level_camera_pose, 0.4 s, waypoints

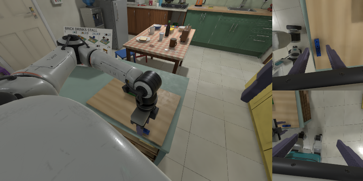R 256 140 84, 0 100 0, 75 0 -66, 128. L 32 457 220, 0 100 0, 49 0 87, 55. Base. Head 41 45. Camera 510, 0 71 70, 100 0 0
R564535271500600500575500434128 L508614305500600500549500587055 B500500500 E500500

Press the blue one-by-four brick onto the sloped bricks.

L508616305500600500548500588055
